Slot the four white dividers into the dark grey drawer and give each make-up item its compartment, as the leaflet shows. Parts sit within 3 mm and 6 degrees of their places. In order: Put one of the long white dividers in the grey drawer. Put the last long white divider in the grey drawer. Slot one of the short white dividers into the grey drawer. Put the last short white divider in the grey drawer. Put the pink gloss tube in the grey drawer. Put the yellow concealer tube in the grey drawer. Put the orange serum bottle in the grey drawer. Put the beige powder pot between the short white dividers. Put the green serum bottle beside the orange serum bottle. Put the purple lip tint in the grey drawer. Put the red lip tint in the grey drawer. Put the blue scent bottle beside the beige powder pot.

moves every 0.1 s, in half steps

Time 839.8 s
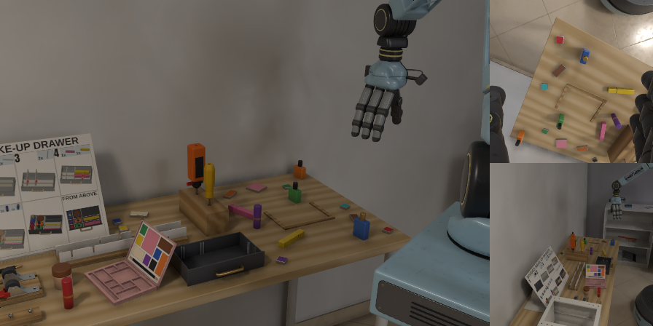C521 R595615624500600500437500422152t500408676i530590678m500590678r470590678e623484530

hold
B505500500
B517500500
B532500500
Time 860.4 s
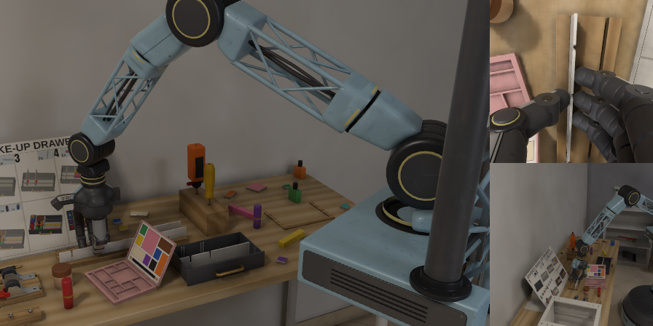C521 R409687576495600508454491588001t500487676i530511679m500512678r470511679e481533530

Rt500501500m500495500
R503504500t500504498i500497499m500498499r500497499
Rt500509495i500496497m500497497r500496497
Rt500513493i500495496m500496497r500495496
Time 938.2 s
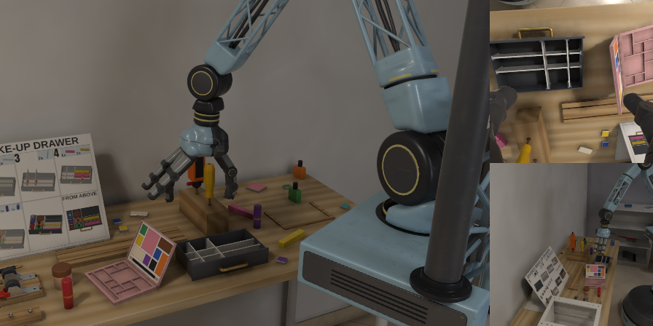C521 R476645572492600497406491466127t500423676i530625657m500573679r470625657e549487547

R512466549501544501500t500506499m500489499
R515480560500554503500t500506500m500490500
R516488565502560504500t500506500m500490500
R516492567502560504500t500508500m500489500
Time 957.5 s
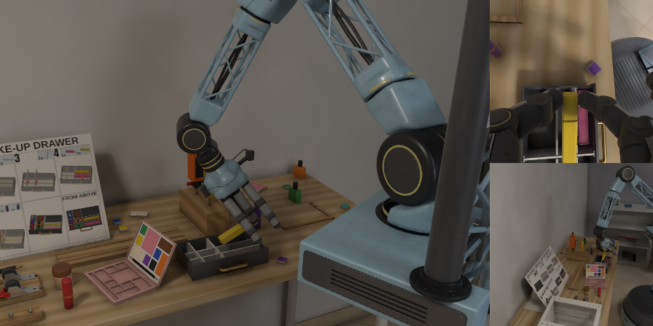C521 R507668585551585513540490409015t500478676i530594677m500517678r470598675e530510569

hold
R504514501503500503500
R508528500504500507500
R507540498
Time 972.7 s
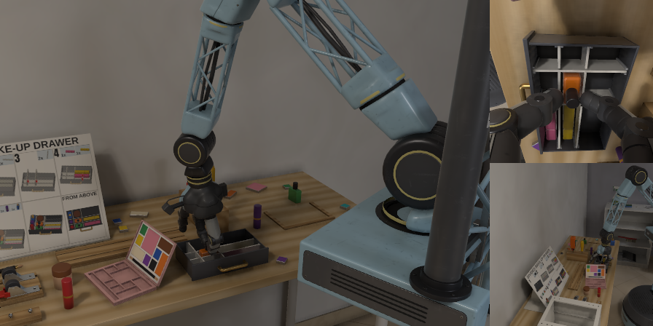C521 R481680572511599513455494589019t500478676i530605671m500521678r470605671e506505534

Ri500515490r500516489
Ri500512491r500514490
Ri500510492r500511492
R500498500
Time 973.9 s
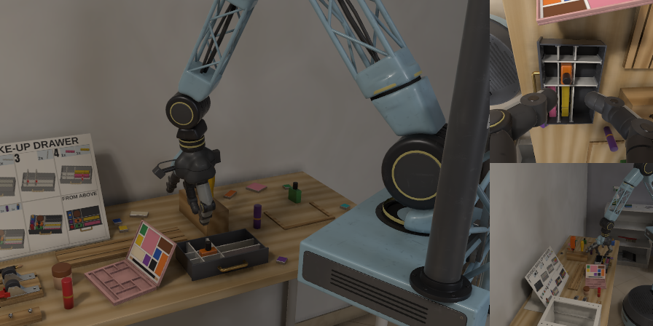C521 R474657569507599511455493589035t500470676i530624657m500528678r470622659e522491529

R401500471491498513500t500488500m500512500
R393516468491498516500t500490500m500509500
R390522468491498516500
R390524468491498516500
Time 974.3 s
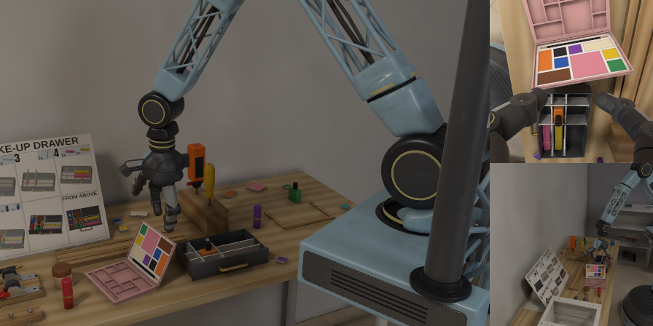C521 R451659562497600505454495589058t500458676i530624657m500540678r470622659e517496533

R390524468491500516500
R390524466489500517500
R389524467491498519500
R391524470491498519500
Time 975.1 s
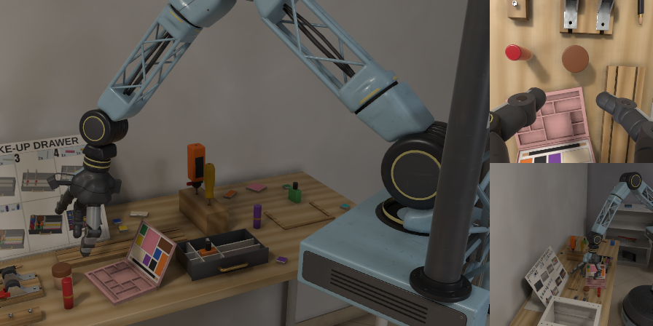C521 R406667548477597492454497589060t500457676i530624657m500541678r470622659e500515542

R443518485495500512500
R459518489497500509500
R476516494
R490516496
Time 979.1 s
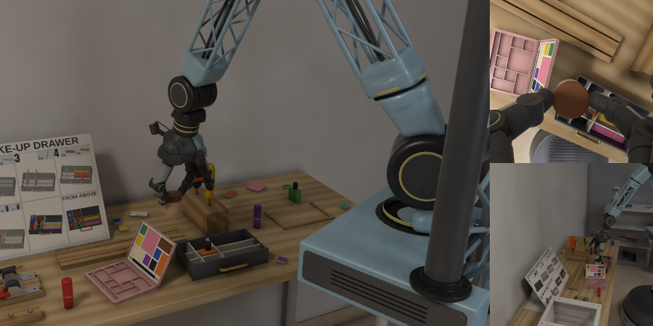C521 R462647574482596520565497576039t500467675i530598675m500530678r470603673e524486515

R570482530506538503500
R557494524504530501500
R546512521504524501500
R529540516503516500500
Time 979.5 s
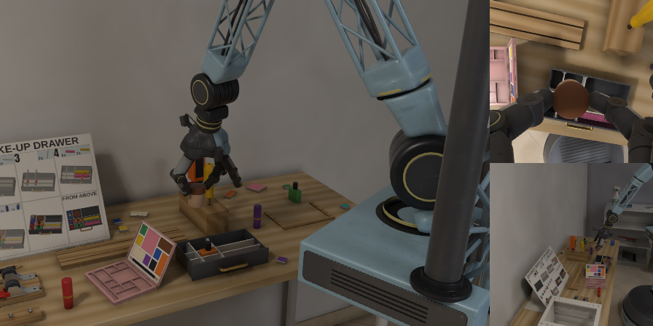C521 R475645580485595527581497558039t500467675i530598675m500530678r470603673e526484510

R514564508
R504576504500502500500
R501576501
R501566499
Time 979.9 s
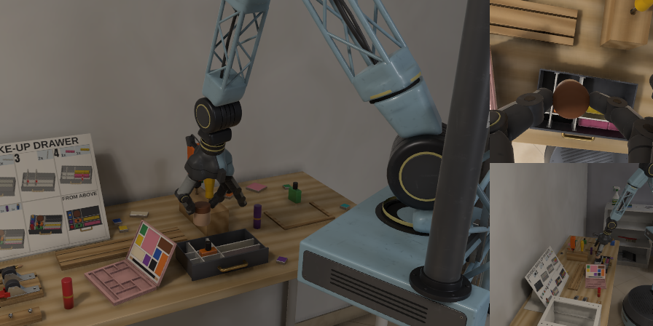C521 R477660581486595527583497555039t500467675i530598675m500530678r470603673e517491519

R500552497
R500534500
R500520500
R500508500
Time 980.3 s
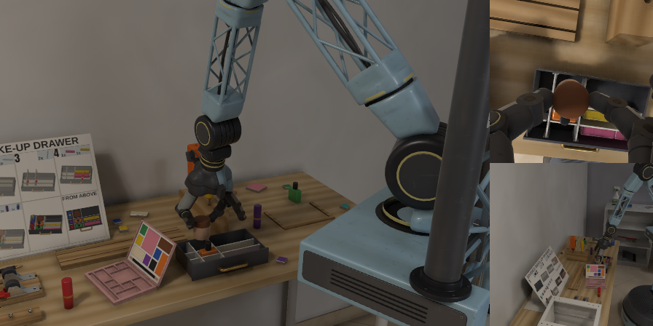C521 R477669581486595527583496556039t500467675i530598675m500530678r470603673e512496525

hold
hold
hold
R500518500
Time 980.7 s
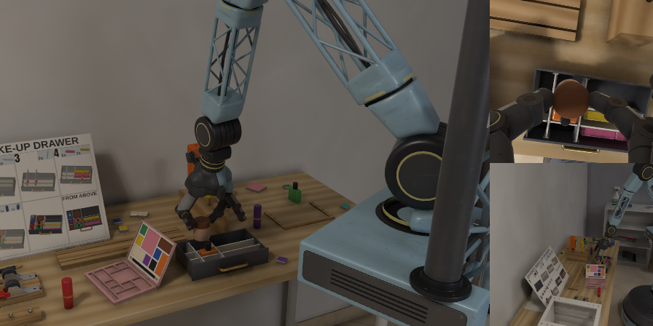C521 R477669581486595527583497556039t500467675i530598675m500530678r470603673e512496525

R499534501
R500544503
R501542501501500501500
R501534499
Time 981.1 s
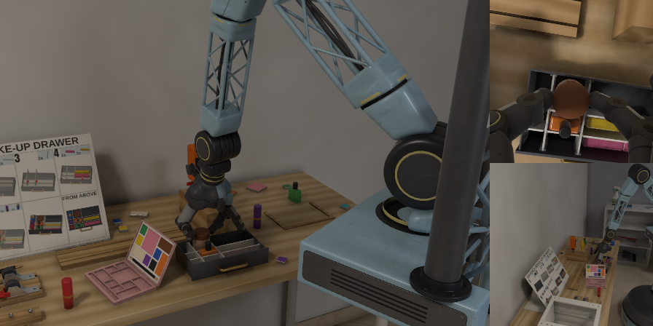C521 R477678581485595528583496555039t500467675i530598675m500530678r470603673e508502531

R500526500
R500520500
R501514499t500505499m500492498
R500508500t500502500m500497500
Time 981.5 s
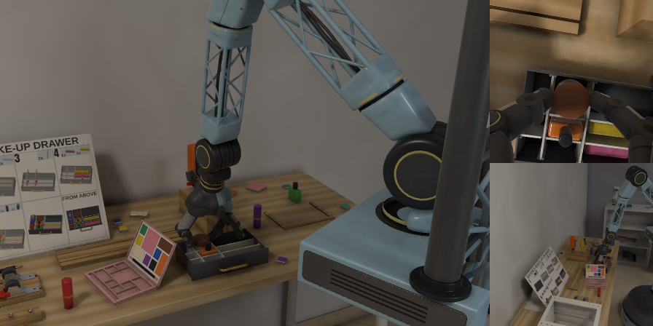C521 R477682581485595528583497556039t500467676i530598675m500530678r470603673e505505534

Rt500499500m500501500
hold
Rt500499500m500501500
Rt500499500
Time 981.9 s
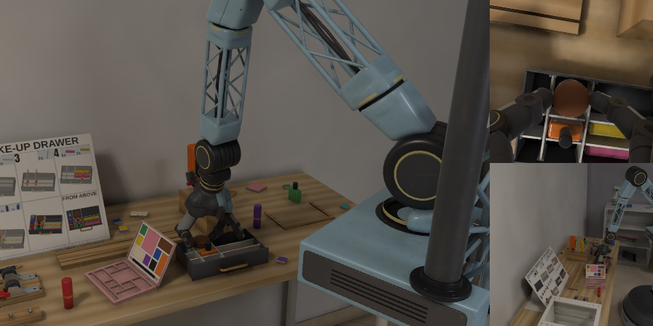C521 R476682581485595528583497556043t500466676i530598675m500532678r470603673e505506534

Rt500497500m500503500
hold
Rt500497500i500503498m500503500r500503498
Ri500514491m500502500r500511493
Ri500520487r500511492
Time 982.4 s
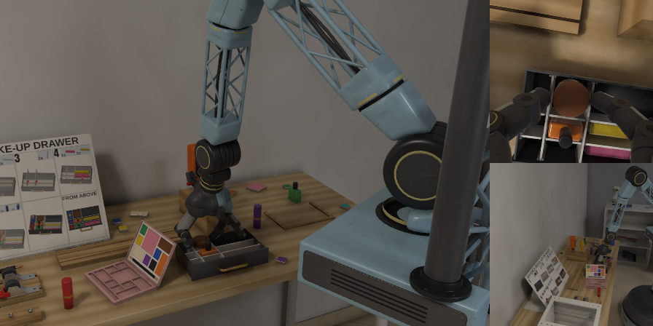C521 R476682581485595528583497556048t500463676i530605671m500535678r470609669e505506534

Ri500519487m500501500r500510493
Ri500514490m500501500r500505496
Ri500508493r500507495
Ri500505496r500511490
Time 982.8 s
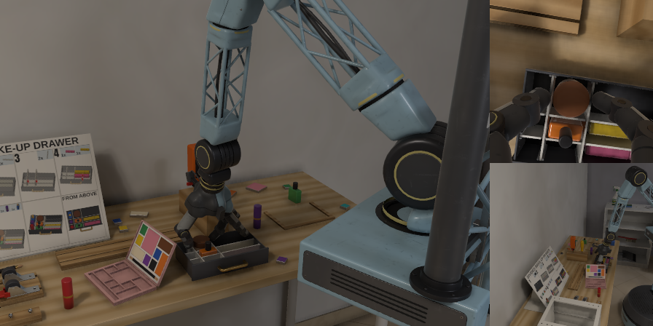C521 R476682581485595528583497556050t500463676i530622659m500535678r470616665e505506534

R501496501
R501480501i500502498
R503460503
R510442510499504499500r500502499
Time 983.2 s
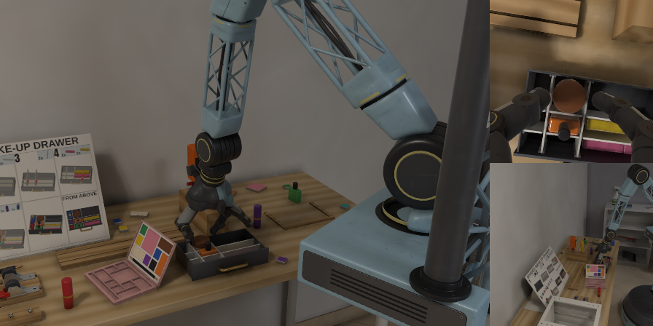C521 R477678582485595528583497555050t500463676i530623659m500535678r470624657e507503532

R519434523497510500500t500502500m500498500
R531448546493518502500t500505500m500495500
R549470568489526503500
R562488586487532505500t500505500m500495500
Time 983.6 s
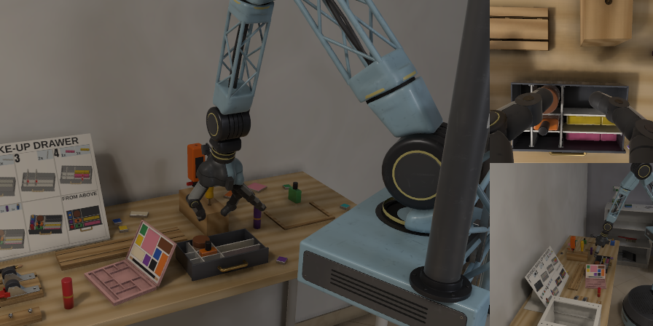C521 R485667593488596524591501542042t500466676i530621661m500531678r470625657e518496533

R570496592487534505500t500505500m500495500
R571498597486538503500t500505500m500495500
R573500598487538502500t500503500i500503497m500495499r500499501
R574500599487538502500t500501500i500504496m500499500r500499500
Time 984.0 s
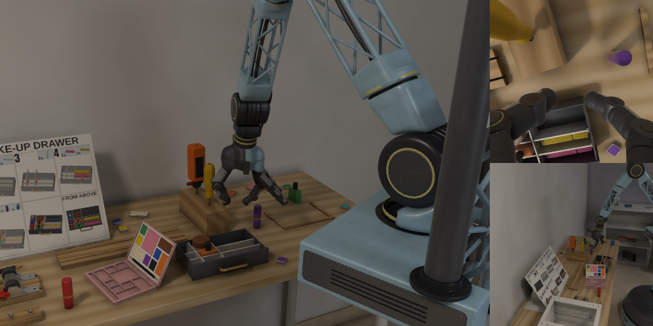C521 R500667613491598518599506515032t500471676i530620661m500526678r470625657e527497548

R576498601487540502500t500501500m500498500
R576498601489540500500i500503497m500500501r500501499
R574500599490540499500r500505496
R574500599489540498500i500503497m500501500r500505496
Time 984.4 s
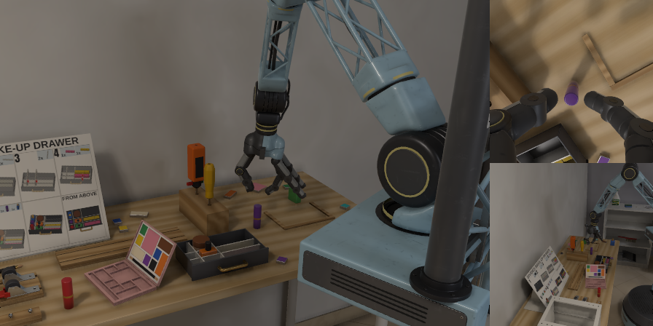C521 R517667634495599511599506484031t500471676i530619662m500526678r470623658e530503560

R573498601489540498500i500503497e506540555
R574498599490538499500i500506494e509544558
R576500598491538497500e505548556
R568500594493538496500e502552554
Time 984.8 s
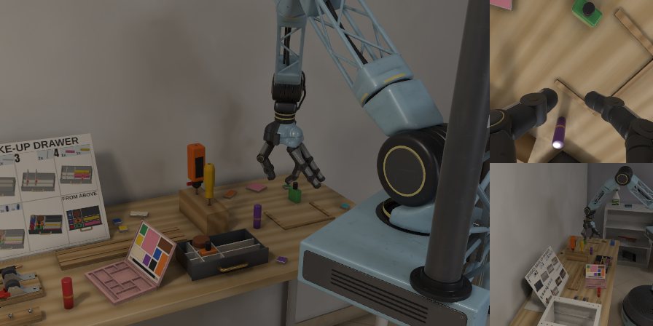C521 R533667656499600503590502456032t500471676i530618662m500526678r470624658e532512572

R564500587493534496500
R556500574494530497500
R547500563496526496500
R536502550498520496500
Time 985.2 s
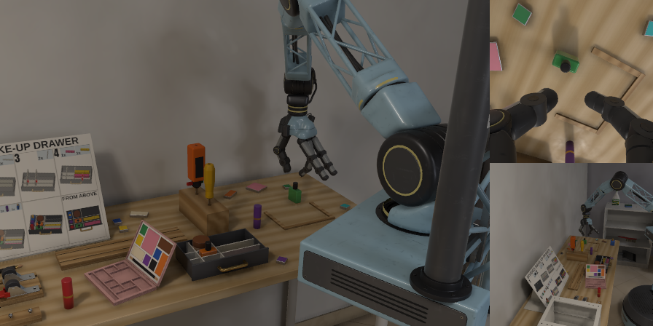C521 R544667671502600498578497438032t500471676i530619662m500526678r470623658e533523582

R527506536500514497500
R518510522499508499500
R507514510
hold
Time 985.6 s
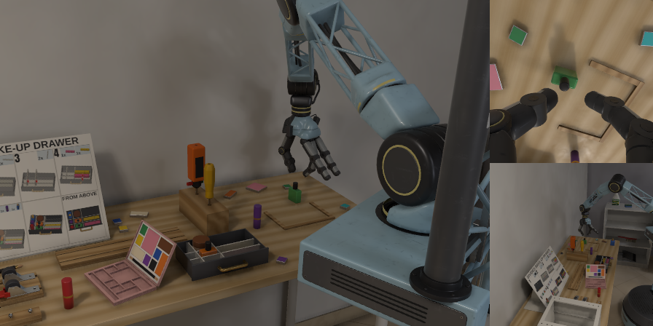C521 R547669675503600497575496434032t500471676i530619662m500526678r470623658e533528587

hold
hold
hold
R494514503
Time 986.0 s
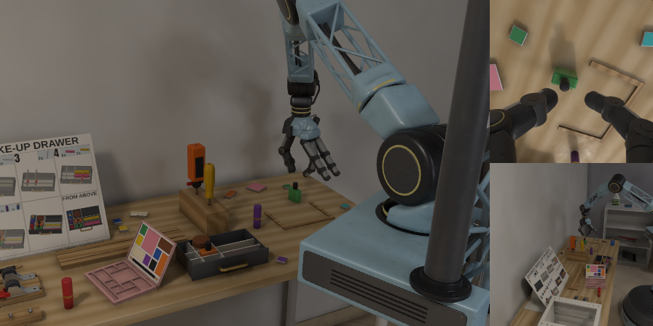C521 R547669675503600497575496434032t500471676i530619662m500526678r470623658e533528587

R489526503
R489536503
R492534503t500501500m500498500
R497532503t500505500m500495500
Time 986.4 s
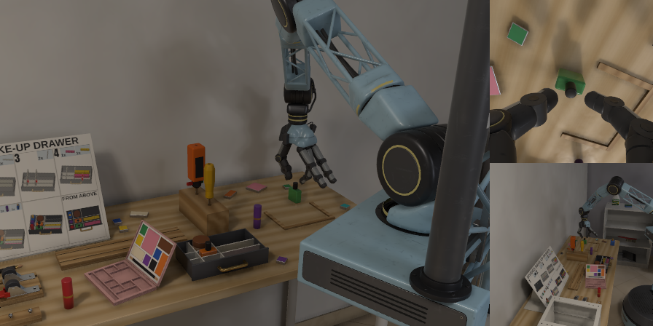C521 R545676676503600497575496434031t500472676i530619662m500526678r470623658e532533589

R500530500
R501524499m500495500
R500514500t500504500m500495500
Rt500504500m500495500
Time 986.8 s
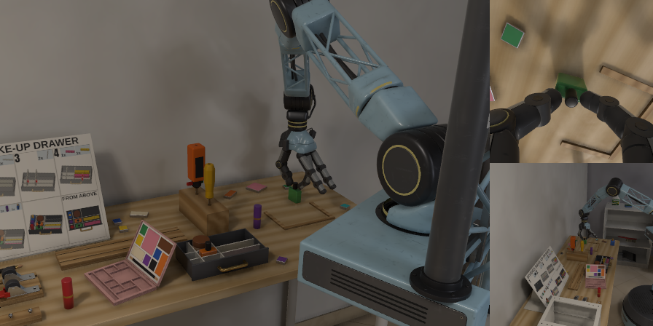C521 R545681676503600497575496434020t500477676i530619662m500520678r470623658e532536591

Rt500504500m500495500
Rt500504500m500495500
Rt500499500m500495500
Rt500501500m500499499
Rt500503499i500505496m500495498r500500499
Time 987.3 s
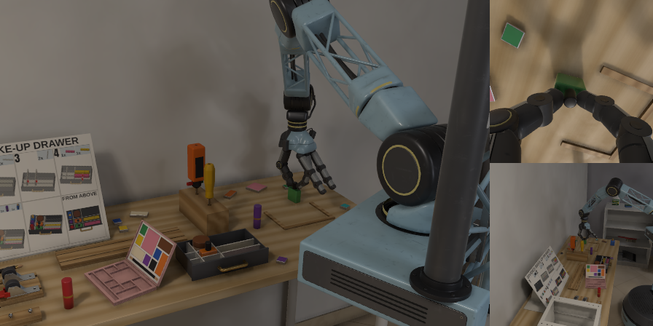C521 R545681676503600497575496434014t500479676i530619662m500516679r470623658e532536591

Rt500507498i500501499m500492496r500496503
Ri500496503m500490496r500492507
Rt500507498i500492506r500492506
Ri500493505r500494504
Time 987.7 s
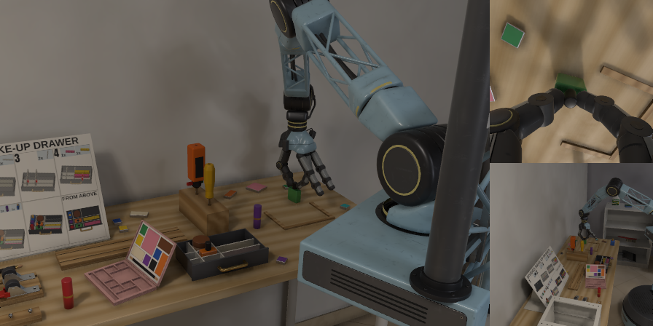C521 R545681676503600497575496434011t500480676i530615665m500515678r470615665e532536591

Ri500496503r500495504
R500496500r500493505
R500482500i500501499r500492505
R499460499r500496502
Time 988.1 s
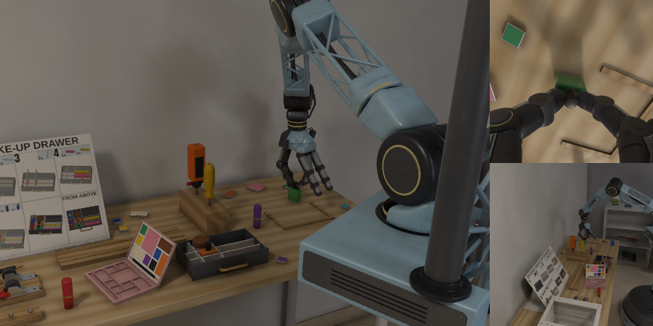C521 R545680676503600497575496434011t500481676i530608670m500515678r470607671e532535590

R498430496
R497410492500498500500i500497502r500498501
R489408476500492500500i500495503r500495503
R476420458500484500500
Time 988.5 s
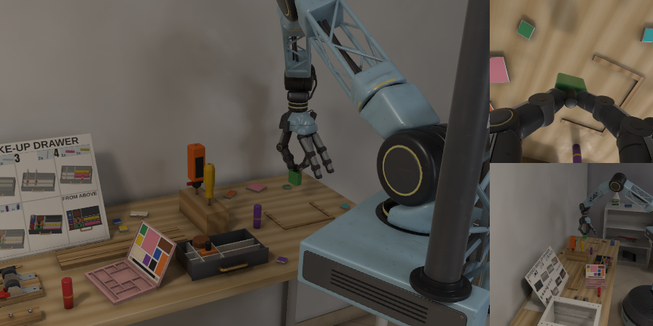C521 R544663673503600498577497436011t500481676i530606671m500515678r470603673e532524583

R464446433500476500500
R455470414500468500500
R446490400497462500500i500498501
R440498395497460500500
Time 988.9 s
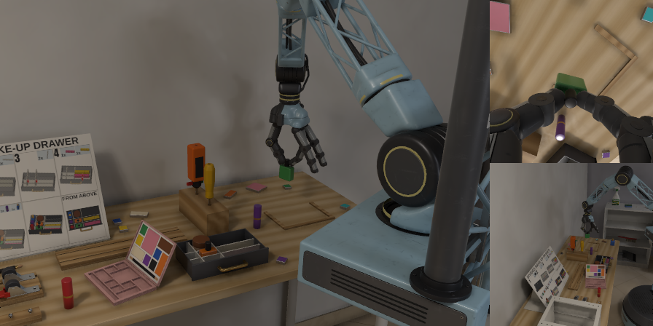C521 R536655659503600499587497451011t500481676i530603673m500515678r470600675e530510569

R440502395500460500500
R441500393500460500500
R443500392499460499500i500498501e498458443
R441502393499460499500
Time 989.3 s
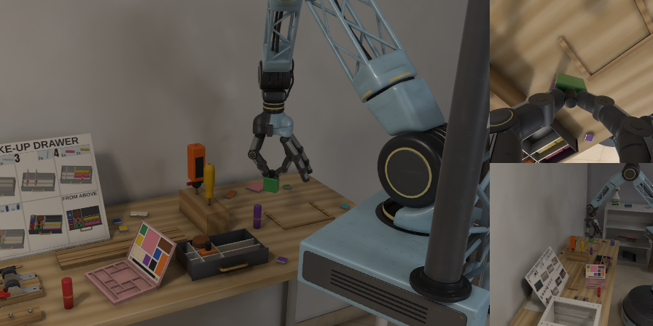C521 R523655636503600500598497479011t500481676i530602674m500515678r470600675e529501556

R441502393499460501500
R441502393497460500500
R443500394499460499500
R441502393500460500500
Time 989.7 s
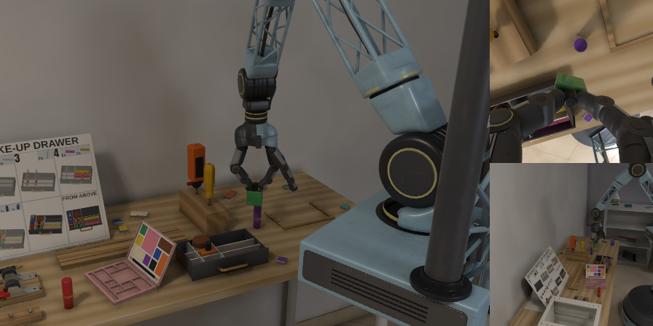C521 R509656611503600501599497513011t500481676i530600674m500515678r470600675e528494544

R440502392500462500500
R441500393499462499500
R443502394499460499500
R444502399497460500500
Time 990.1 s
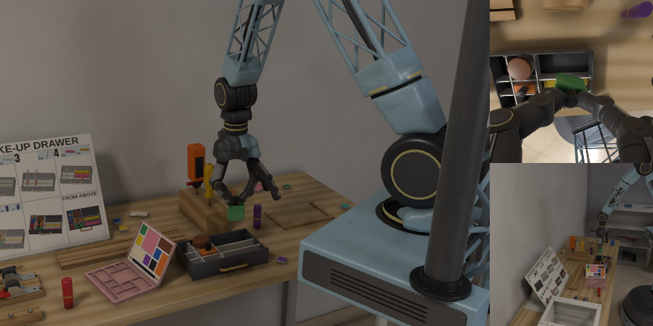C521 R497656588503600502591496542011t500481676i530600674m500515678r470600675e526490532

R450502407499466501500
R455502417500470500500
R462508432500474500500
R471516446499480499500
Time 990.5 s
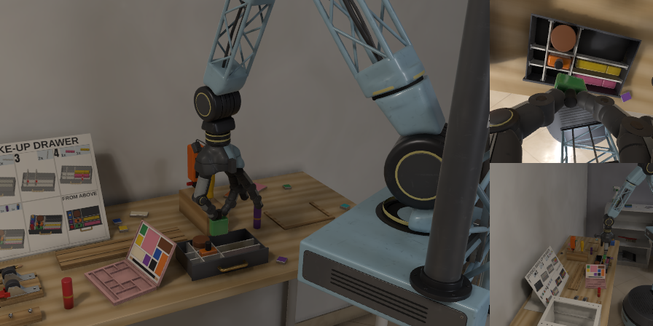C521 R487657570503600503578496562011t500481676i530600674m500515678r470600675e523488523

R482530467497488500500
R489538482499494501500
R497534494e482518522
R500522500e489512517
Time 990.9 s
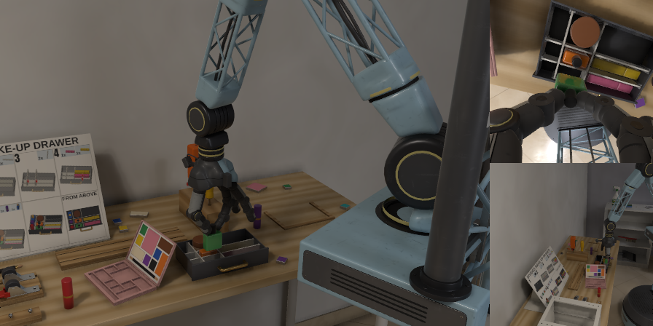C521 R484664565503600503575496567011t500481676i530600674m500515678r470600675e518492525

R501508501e497506509
Re500502503
R500500500
hold
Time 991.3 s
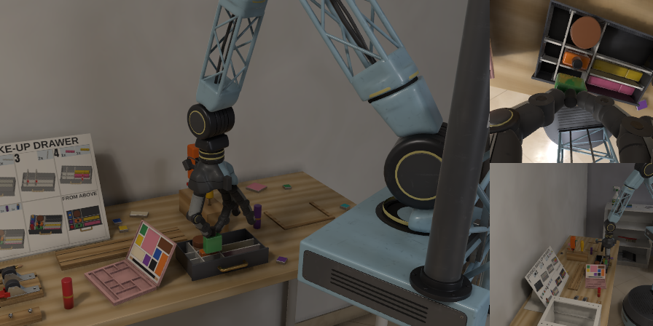C521 R484666565503600503575496566011t500481676i530600674m500515678r470600675e518493526

R500502500
R503512500501502499500
R504526498501504499500
R503538500
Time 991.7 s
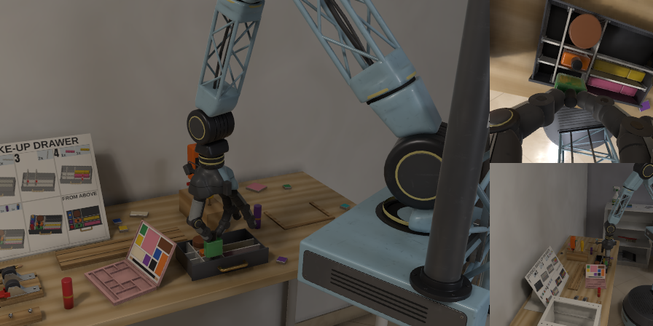C521 R485669565503600503576495565011t500481676i530600674m500515678r470600675e515494526

R501540501
R501536501
R500530500
R500524500
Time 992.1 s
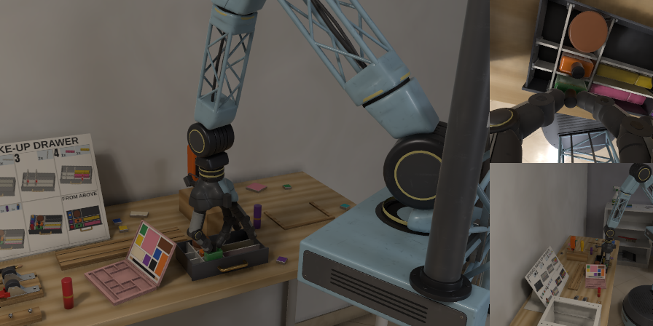C521 R485677565503600503576495565011t500481676i530600674m500515678r470600675e510500530

R500520500
R501516499
R500510500t500505498i500499500m500494498
R500504500t500502499m500498499
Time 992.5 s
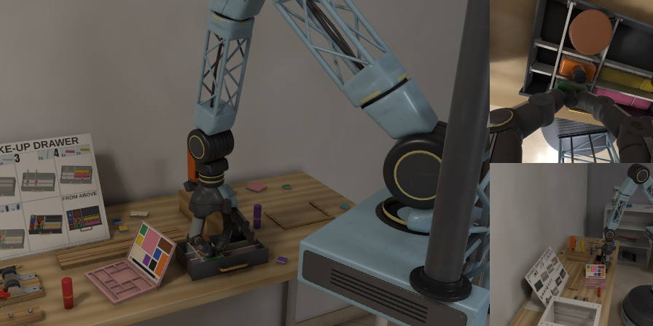C521 R485680565503600503576496565011t500481675i530599675m500515678r470600675e508502532

R500502500t500499500i500501500m500501500
Ri500501500
Rt500498501
Rt500498500m500500499
Rt500496500m500502499
Rt500495500
Rm500502500
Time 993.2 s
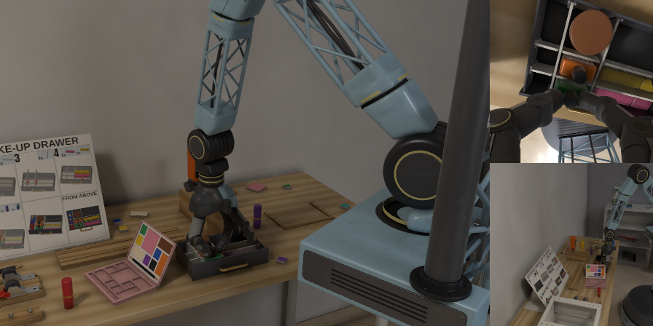C521 R485680565503600503576496565016t500479675i530600675m500518677r470600675e508502532

Rt500496501
Rt500497501
Rt500497501
hold
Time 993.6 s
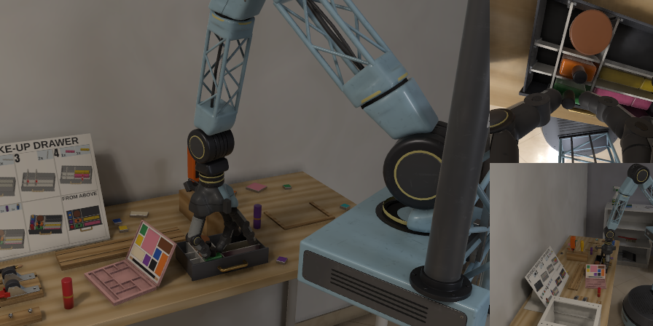C521 R485680565503600503576496565020t500476675i530600675m500519677r470600675e508502532

Rt500498501
Rt500499501i500523484m500502501r500522485
Rt500501500i500524483m500499500r500524483
R500498500t500504499i500516488m500494498r500517488
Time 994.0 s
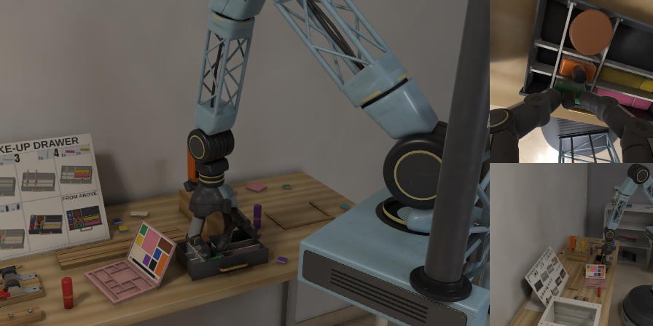C521 R485680565503600503576496565020t500476676i530619662m500519678r470619662e508502532

R500492500t500506498i500501499m500491497r500502499
R500482500t500500501i500504496m500503501r500505496
R500476500t500499501r500505496
R500478500t500498501m500507502r500506494
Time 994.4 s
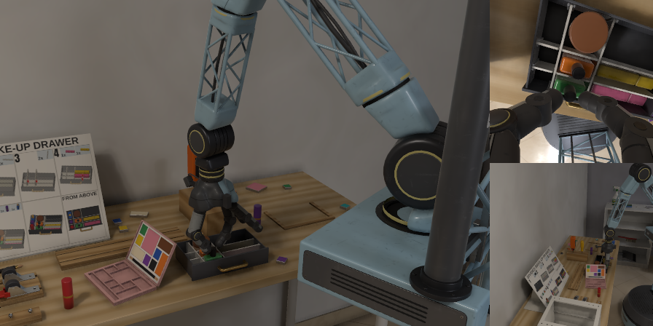C521 R485676565503600503576496565019t500477676i530623658m500520678r470623659e510500530

R500484500m500503501
R500492500m500501500r500502498
Rr500503497
Rr500503497
Rr500505496
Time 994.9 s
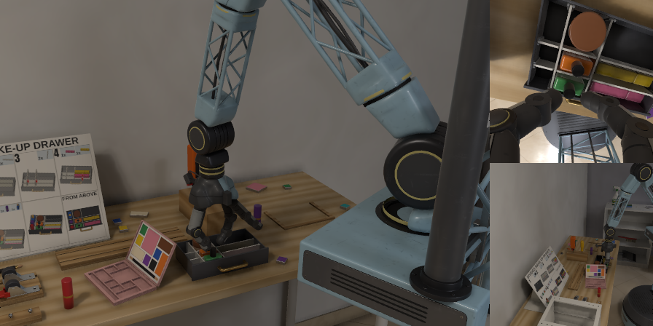C521 R485675565503600503576496565021t500477676i530625657m500521678r470620661e511498529

R501496501
R502484504r500505496
R505470510t500498500m500502500r500504496
R515470528t500495500m500505500r500502498
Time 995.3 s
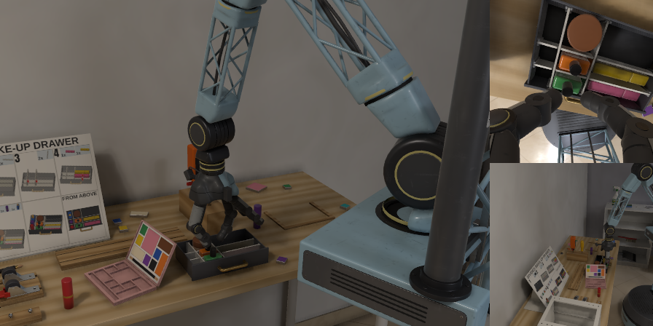C521 R485671566503600503576496565022t500477676i530625657m500521678r470624658e513496528

R524478550t500491500m500508500
R535490577499498499500m500507500e533498550
R546496592m500505500
R552496603500498500500
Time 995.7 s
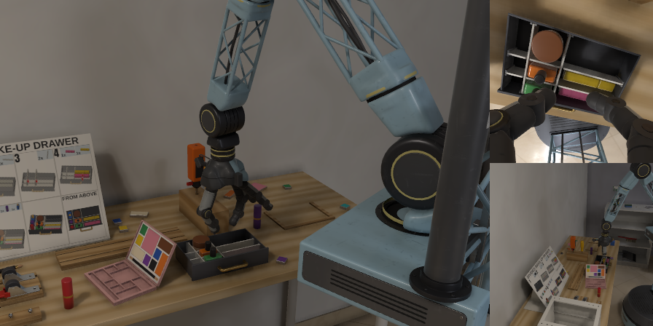C521 R492668580504600503575496566037t500469676i530625657m500529678r470625657e520496537

R552496606500498500500
R552496606500498500500
R552496606500498500500
R549496600
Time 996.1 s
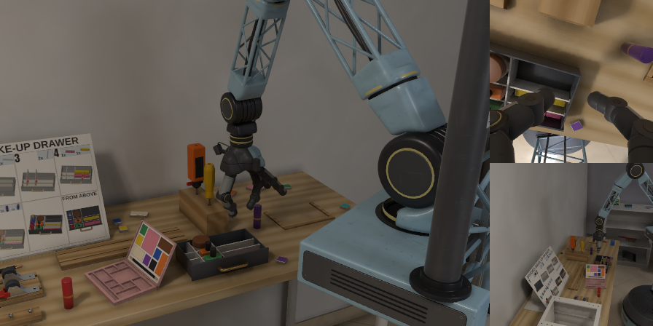C521 R503667603503600502574496567039t500468676i530625657m500530678r470625657e528498550

R546496595501498501500
R540496584
R535498571500498500500
R527502553
